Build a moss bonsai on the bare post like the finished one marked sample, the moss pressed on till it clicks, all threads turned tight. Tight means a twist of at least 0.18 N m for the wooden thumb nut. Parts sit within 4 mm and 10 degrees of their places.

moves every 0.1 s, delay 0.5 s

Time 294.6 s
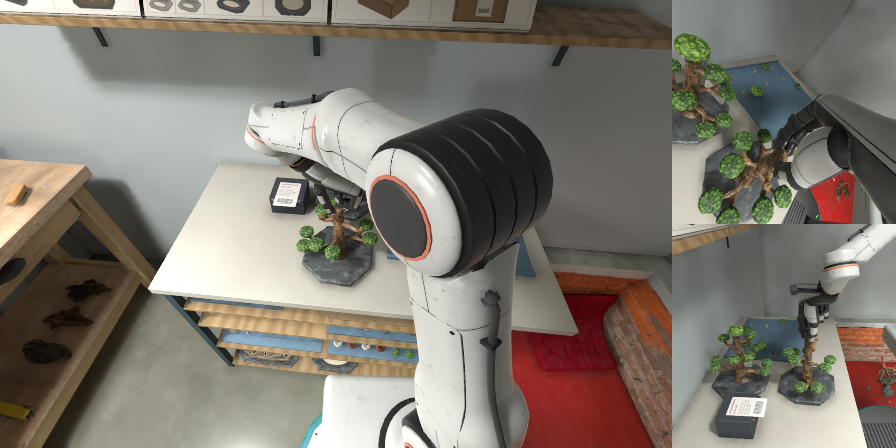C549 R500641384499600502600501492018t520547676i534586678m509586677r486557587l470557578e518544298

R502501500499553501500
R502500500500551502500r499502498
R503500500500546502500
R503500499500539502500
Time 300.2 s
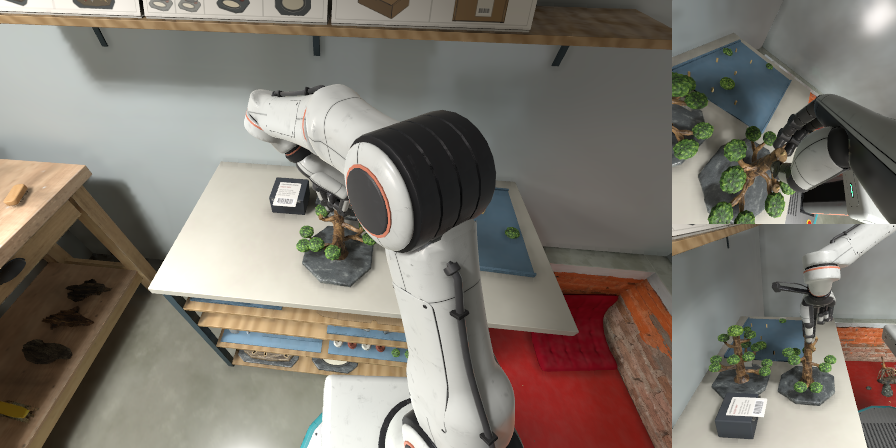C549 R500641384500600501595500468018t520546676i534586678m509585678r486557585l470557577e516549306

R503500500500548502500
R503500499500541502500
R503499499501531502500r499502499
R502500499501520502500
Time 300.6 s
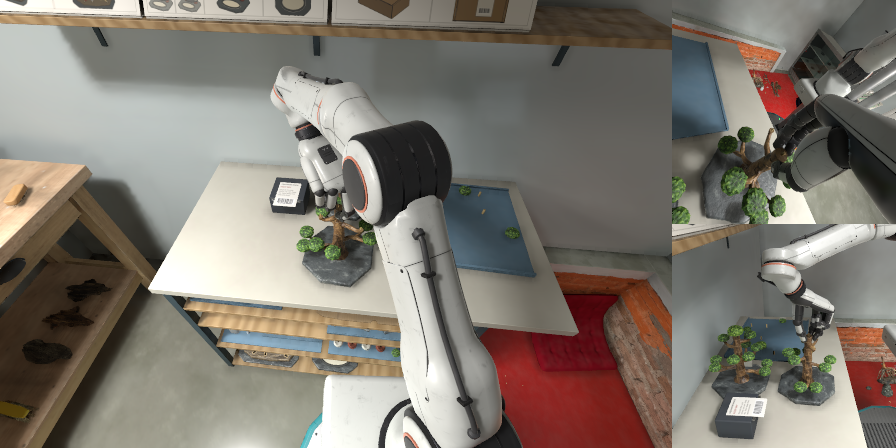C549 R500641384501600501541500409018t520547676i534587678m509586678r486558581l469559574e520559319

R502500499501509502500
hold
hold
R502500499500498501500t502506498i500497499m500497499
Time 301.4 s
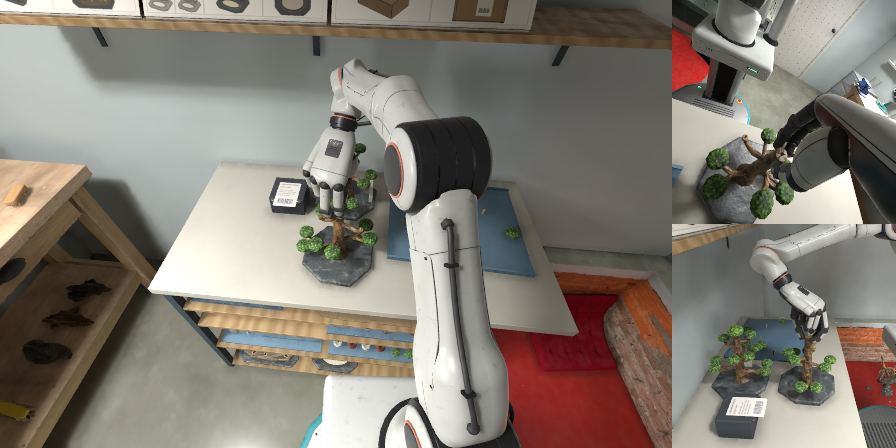C549 R500641385500600500464500407018t520547676i534586678m509585677r485561579l469560572e529556319

R500500499501458500500t500497500i500502500m500502500
R499500499501452499500t500497500i500504500m500504500
R500499498500447498500
R500499498500444498500
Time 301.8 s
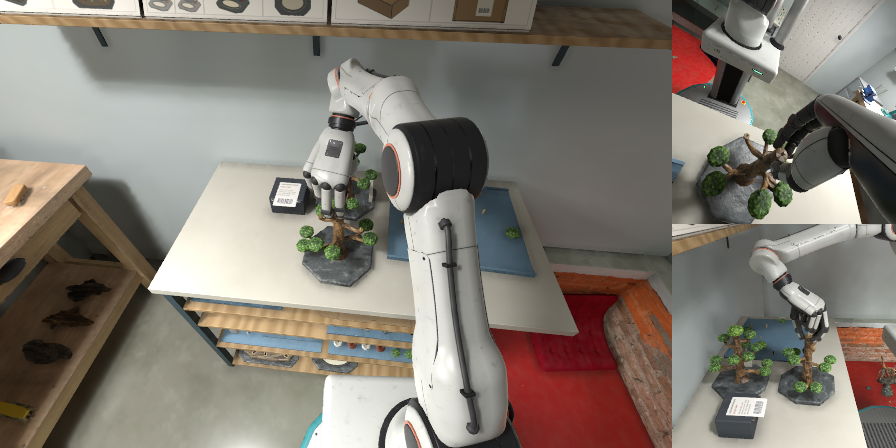C549 R501641385500600500478500402020t520545676i534588678m509586678r485561579l469560572e526558320

R500498498500445498500t500499500i500501500m500502500r500498506l501498505
R500498498500445498500t501499500r501498505l500498504
R500498498501444499500r501497510l500497508
R500498498501445499500t501499501r501500506l500500505
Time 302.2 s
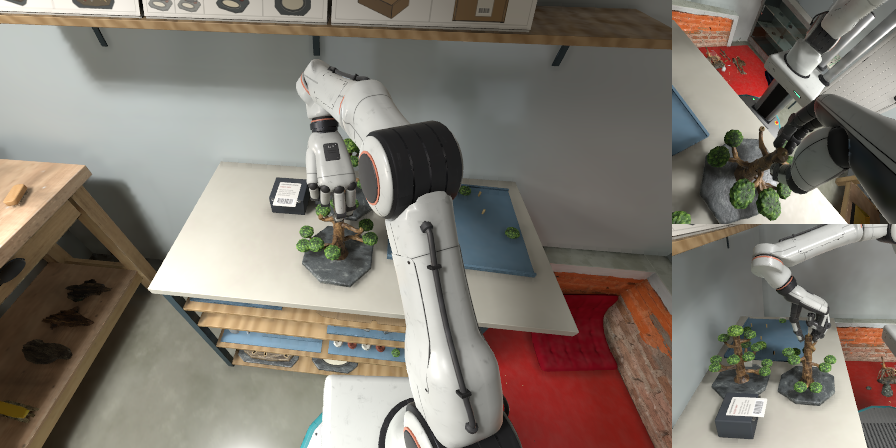C549 R500642385498600501542502409027t520542676i534591678m509590678r485561579l469560572e518557316

R500498497501446499500r499500505l500501504
R500498497501455500500r499500503l501500502
R501498497501466500500r499500503l501500502
R501498498501481500500r500500503
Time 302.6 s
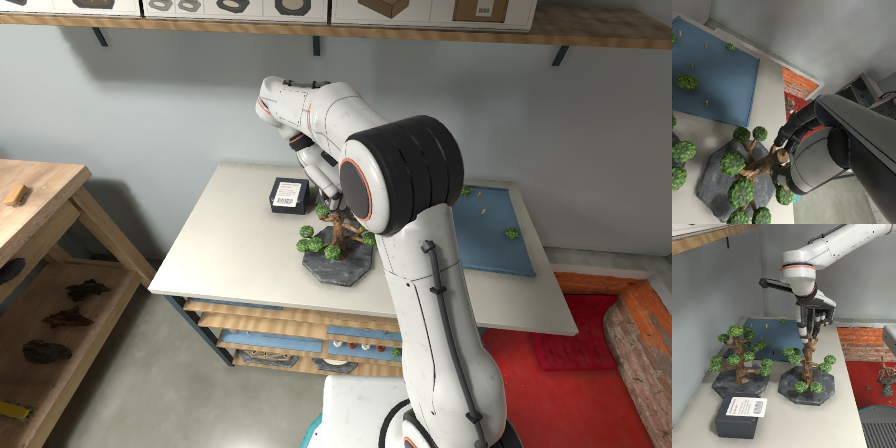C549 R501642384499600500596501471030t521542676i534592678m509592678r486559584l469558576e517546301

Rr500499502l501499502
R500499500501499500500
Rr500499501
R501499499t500503500i500497500m500498500l500499501
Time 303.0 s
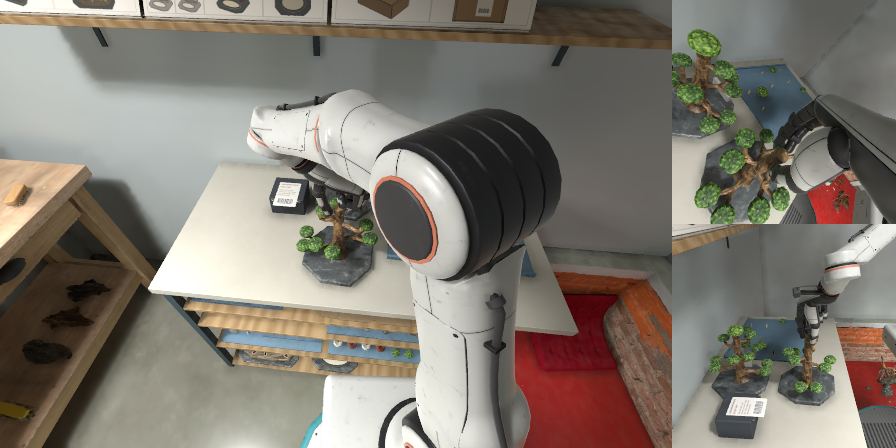C549 R500642384499600499590501543031t521541677i534592678m509592678r486558591l469557581e525537285

R501499499500501500500t500506500i500494500m500495500
R501499499500502500500t500506500
R500499499500503500500t500506500i500494500m500495500
R501499499500504500500t500501500i500499500m500495500
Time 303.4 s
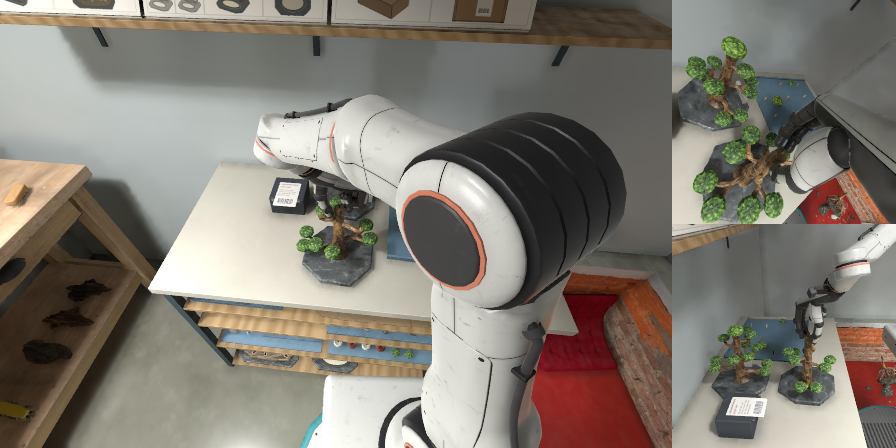C549 R500642384500600500585500553031t521541677i534592678m509592678r486557593l470556584e526536283

R501499499500504500500m500499500
R501500499500507501500t501505498i499496498m500499499r500500499
R501500500500523501500t501510497i499494498m500498498r500500496l501501497
R501499501500540500500l501501496
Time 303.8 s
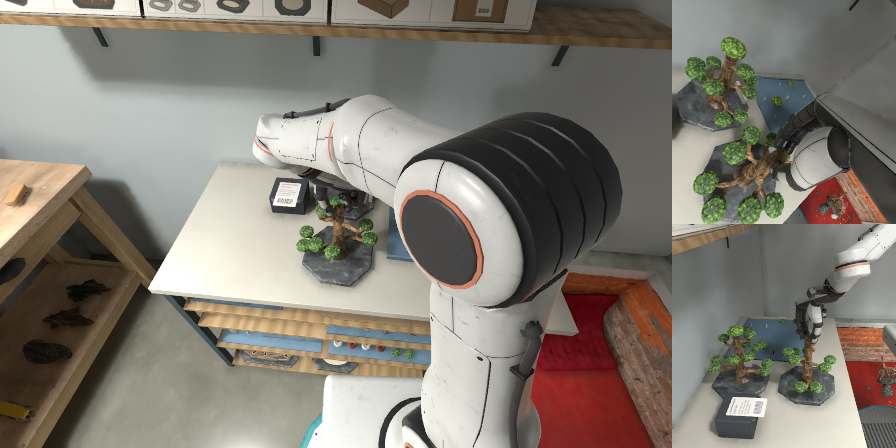C549 R500642384500600500586500551021t521545677i534588679m509588678r486557594l469555584e526537283

R500500501500549499500t502510498m500497499r500500496
R501500501499550500500t503511498i499495499m499496499r500500496l501501496
R501499501499551501500t503511497r500500496
R502500501499551501500i499494498m500495498r500501496l501501497
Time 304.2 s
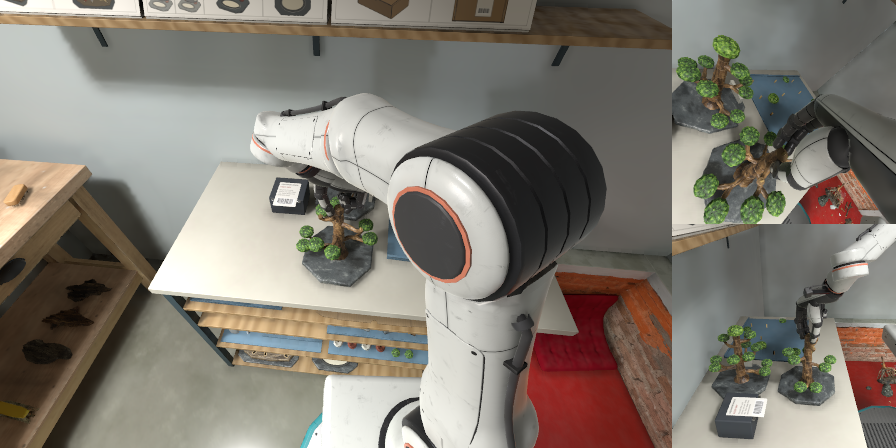C549 R500642384499600500591501541020t521546677i534587678m509587678r486557593l469555584e523538288

R502500500499551500500m500495498r500501496l500501497
R502500500499550501500r500501496l500501497
R502500500500549501500
R503499500500549501500r500501497l500501497
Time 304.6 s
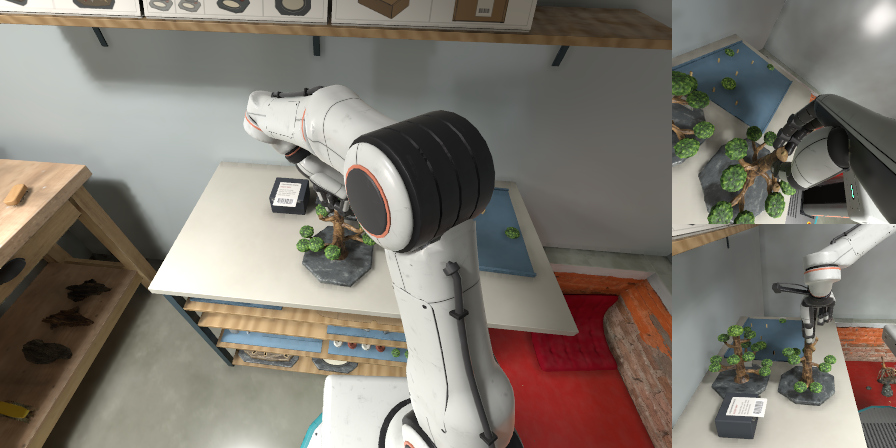C549 R500641384500600501592501461018t520547677i534586678m508587678r486557587l470557578e516549305

R503499499500547502500
R503499499500543502500t503510497r500502498l500501498
R502499499500535502500
R502499499501525502500r499502499
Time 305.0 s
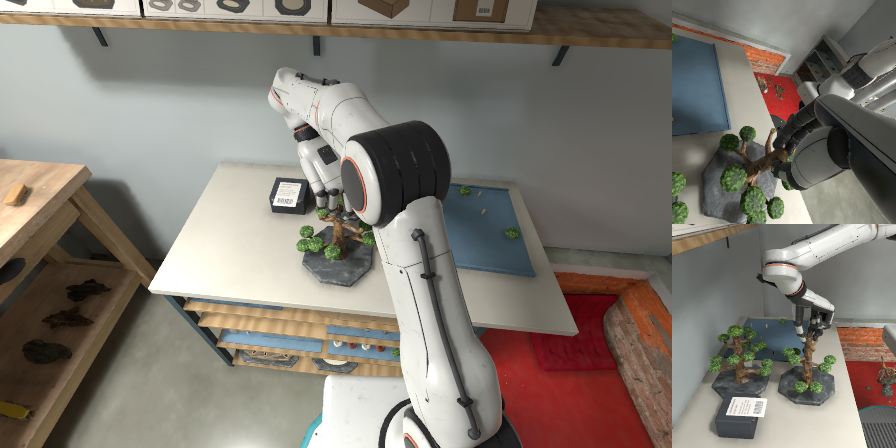C549 R500642385501600501547500412018t520548676i534586678m509587678r486558583l469558575e519558318

R502498499501514502500
hold
R501499499501501501500
Rt503507499i498495499m500498499r500501499
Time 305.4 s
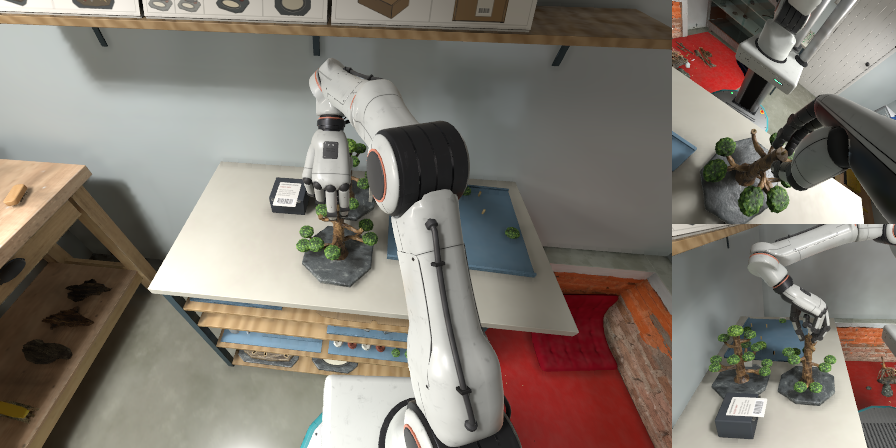C549 R500642385502600500481500402018t520547676i534586678m509586677r486559581l469559573e527558320

hold
Rt503506499i499496499r500501500
R501499499500498500500t501502499i500498499m500499499r499500500
R501499499500496500500t500500499i501500500m500500499r500499500
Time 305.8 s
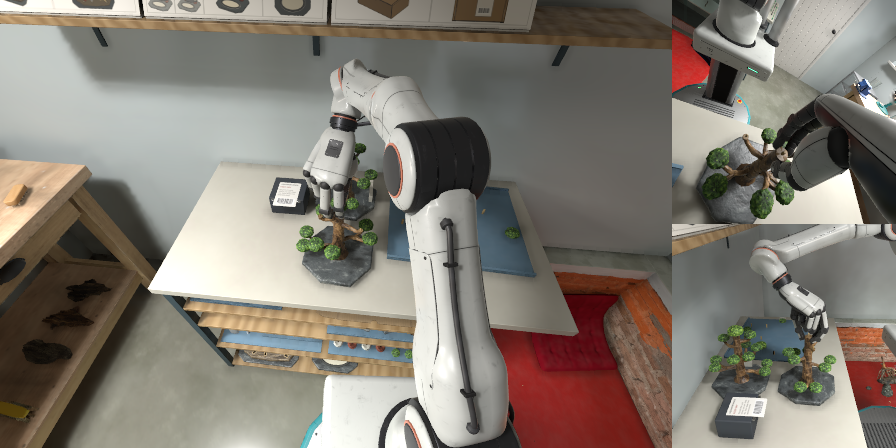C549 R500642385500600500464500407018t520547676i534586678m509586677r486560580l469560572e529556319

R501499499500489500500t500499500i500501500m500501500
R501499499500480500500t500498500i500502500m500502501
R501499499500469500500t500498500i500502500m500503501
R500500499500460500500t500496500i500504499m500505500r500500501l500499501
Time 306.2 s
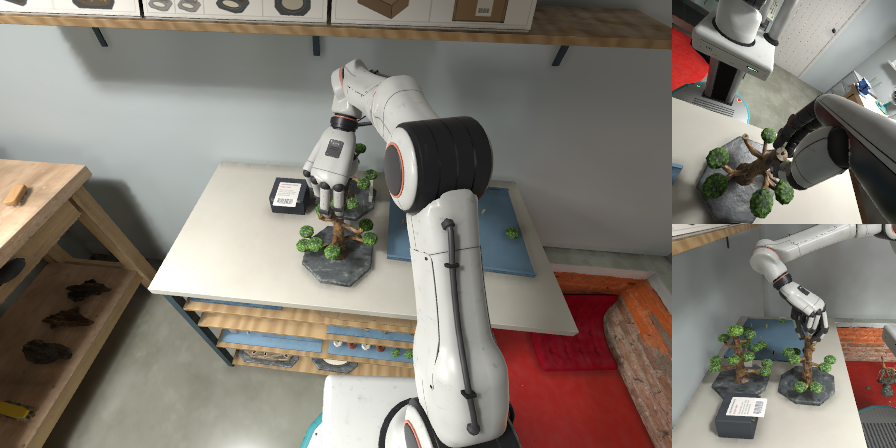C549 R500642385500600500464500407019t521547677i534587678m509586678r486561580l469560572e529556319

R499500498500454499500t500496500r500498506l501498505
R499500498500452498500i499503500r500499505l500498504
R500499498500450498500r500498510l501498507
R500499498500448498500
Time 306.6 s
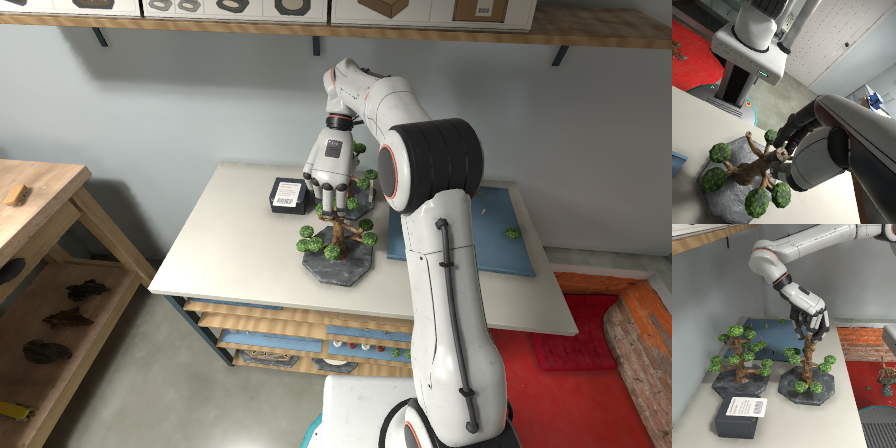C549 R501641385499600500486500401022t521545677i535589678m509588678r486560580l469559572e525558320

R501499498501449499500r500499506l500500504
R501499497501448499500r500500503l500500502
R501498497501449499500r500500502l501500502
R500498498501450499500r500500502l501500502
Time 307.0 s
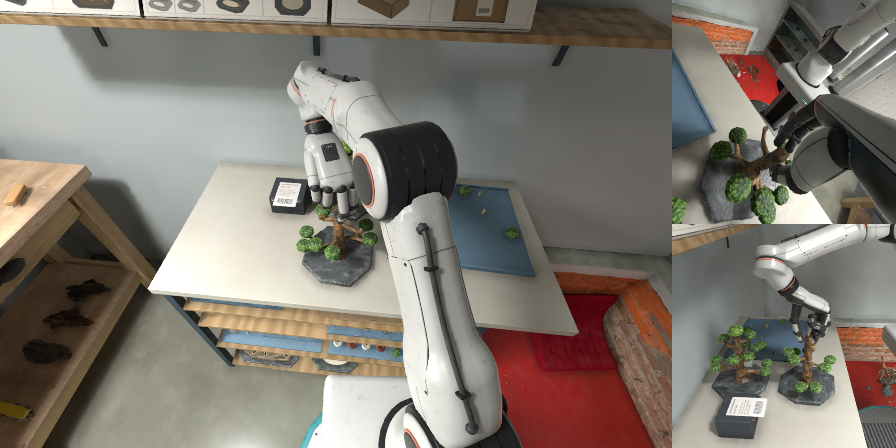C549 R500642385498600500554501416031t521541677i534593678m509593678r486558585l469557577e517556315

R501498498501449499500l501500502
R501498497501449500500l500499502
R501498497501458500500
R501498497502469500500
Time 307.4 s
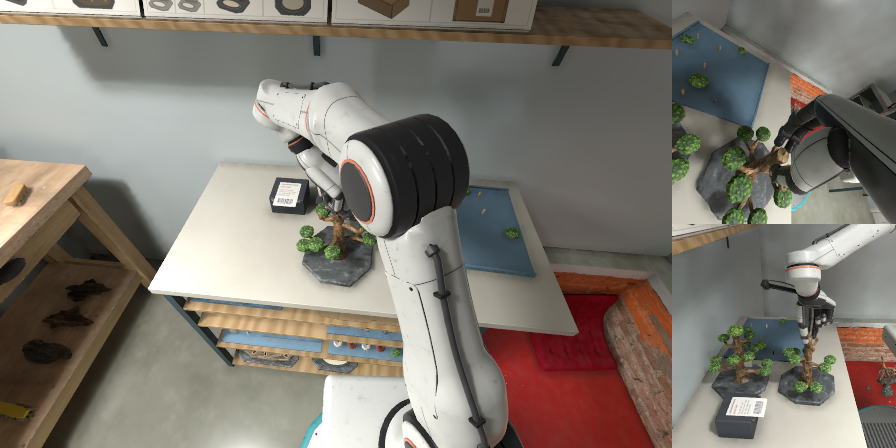C549 R500642384499600500598501479031t521541676i534593678m509593678r486557592l469556582e518545299

R501499498502482500500
R501499499501494501500l501500500
hold
hold
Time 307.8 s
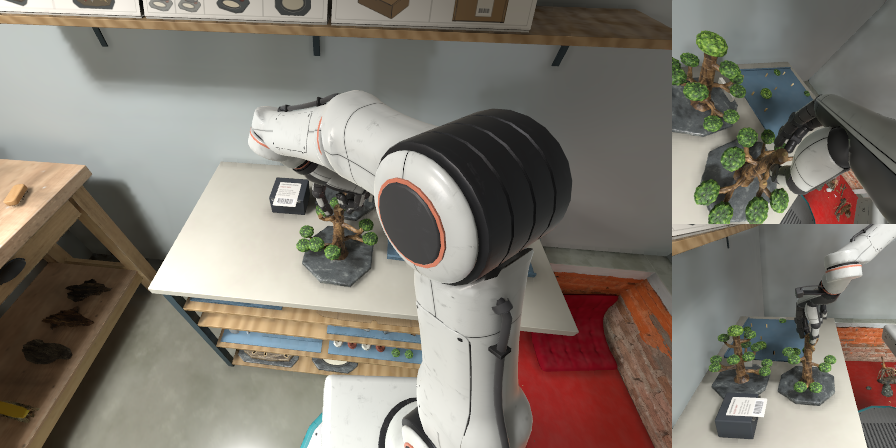C549 R500642384500600499586501552031t521541676i534593678m509593678r486557594l470556584e527536282

R501499499500501500500t501502500i500497500m500499500
R501499499500502500500t501505500i500495500m500496500
R501499500500503500500i500494500
R501500499500504500500t500504500i500494500m500496500
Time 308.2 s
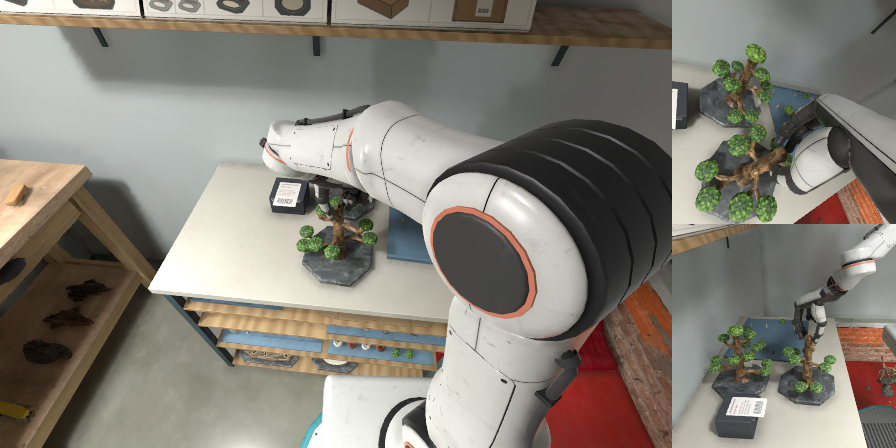C549 R500642384500600500572500570031t521541676i534593678m509593678r486557594l470555585e530535278

R501500499500504500500t500504500i500494500m500496500
R501499499500508500500i500499499m500496500
R501499500500525500500t500499500m500496500
R500500500500543500500t500501500i499496499m501500500
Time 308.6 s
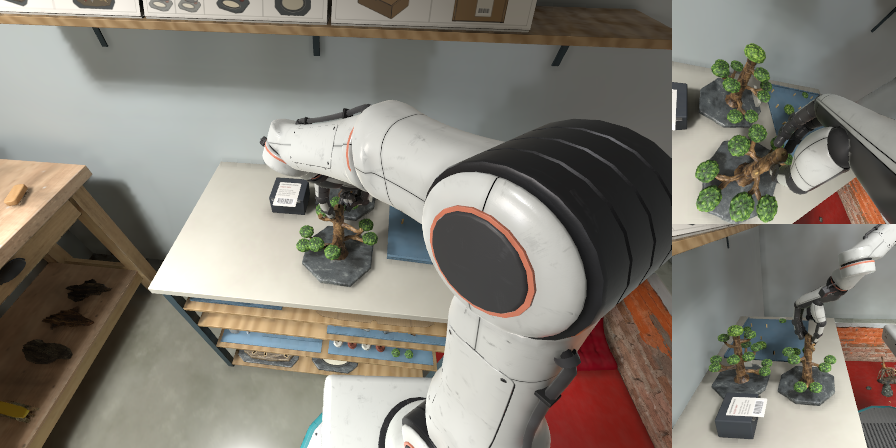C549 R500642384499600500573500568025t521544676i534589678m509590678r486557594l470555584e529535278

R500500501500552500500t501506498i499494499m500500499r500500499l500500499
R500501500499555500500t501511497i499494499m500497498r500500496l500500496
R500501500498554500500t501511497i499494499m499494498l501500496
R501501500498554500500r500500496l501501496
